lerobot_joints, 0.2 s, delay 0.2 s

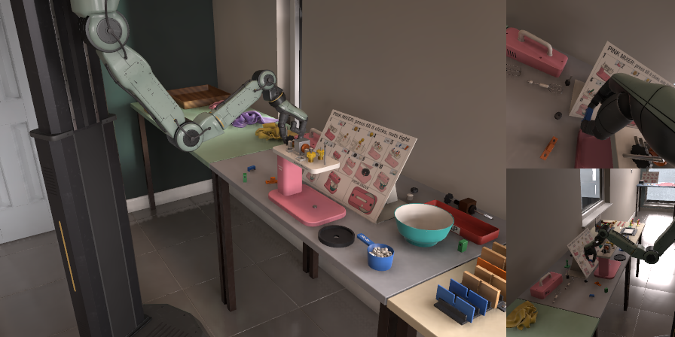R joints -63 26 94 -12 -89 21, 386 554 979, -7 -3 -100, 77 64 -7, 15, tips 19 33 148, 20 80 150, 8 54 76, -14 52 67. Torso joints 715. Base. Camera 1115 -917 1549, -48 79 -39, 86 51 -3
{"j1.pos": -62.9, "j2.pos": 25.6, "j3.pos": 94.2, "j4.pos": -11.5, "j5.pos": -88.7, "j6.pos": 20.6, "grip.pos": 13, "thumb_x.pos": 19.5, "thumb_y.pos": 32.9, "thumb_z.pos": 148.3, "index_x.pos": 20.2, "index_y.pos": 79.9, "index_z.pos": 149.6, "middle_x.pos": 8.4, "middle_y.pos": 54.1, "middle_z.pos": 75.5, "ring_x.pos": -14.2, "ring_y.pos": 52.0, "ring_z.pos": 67.1, "t1.pos": 714.5, "forward.pos": 0.0, "left.pos": 0.0, "turn_left.pos": 0.0}

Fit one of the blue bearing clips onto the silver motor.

{"j1.pos": -51.7, "j2.pos": 29.8, "j3.pos": 99.6, "j4.pos": 0.7, "j5.pos": -97.4, "j6.pos": 1.4, "grip.pos": 0, "thumb_x.pos": 21.3, "thumb_y.pos": 48.7, "thumb_z.pos": 144.3, "index_x.pos": 22.1, "index_y.pos": 64.8, "index_z.pos": 145.7, "middle_x.pos": 8.4, "middle_y.pos": 54.1, "middle_z.pos": 75.5, "ring_x.pos": -13.8, "ring_y.pos": 51.3, "ring_z.pos": 67.3, "t1.pos": 714.5, "forward.pos": 0.0, "left.pos": 0.0, "turn_left.pos": 0.0}
